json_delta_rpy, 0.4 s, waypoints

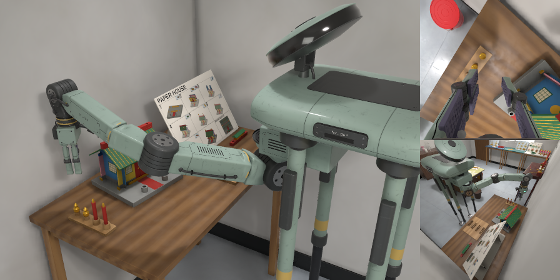R 777 291 190, 0 0 -100, 63 -78 0, 38. Base. Camera -272 1043 893, 51 -73 -45, -82 -57 -1

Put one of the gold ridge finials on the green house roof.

{"arm": {"position": {"x": -1.9, "y": 27.7, "z": -54.4}, "rotation": {"roll": 0.2, "pitch": 0.0, "yaw": -5.1}}, "base": {"forward": -0.1, "left": 0.0, "turn_left": 0.0}}
